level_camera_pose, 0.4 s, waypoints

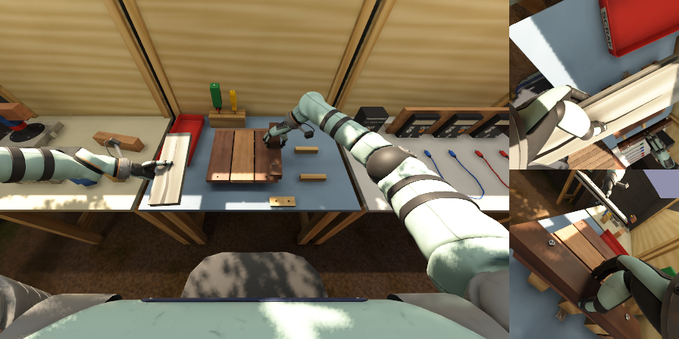R 84 506 478, 0 100 1, -100 0 5, 39, tips 12 14 105, 18 65 105, 3 66 105. L -284 467 345, 93 2 37, 0 -100 4, 15, tips 13 -26 104, 22 -52 105, 2 -55 106. Base. Head 0 52. Camera 1456, 0 82 58, 100 0 0
R521626369500600501400500505039t500500500i500500500m500500500 L429617336593502537500400504015t500500500i500500500m500500500 B500500500 E500500

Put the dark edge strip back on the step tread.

R513625361500600501408500540024t503531490i499477494m500489497 L429616336593502537501400504000t503473488i495521491m501511496 E501499
